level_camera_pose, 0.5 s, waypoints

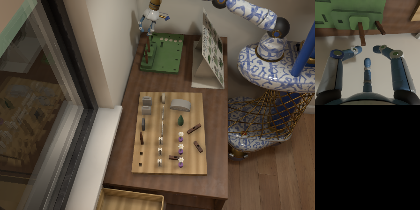R -101 1067 1360, -32 94 -14, -54 -30 -79, 31, tips 0 -24 146, 21 12 146, -20 12 146. Base. Camera 1299, -3 79 61, 100 4 0
R475767590468594486446470421031t500500500i500500500m500500500 B500500500

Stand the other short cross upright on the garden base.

R474770554457590491416456469032t500499500i500501500
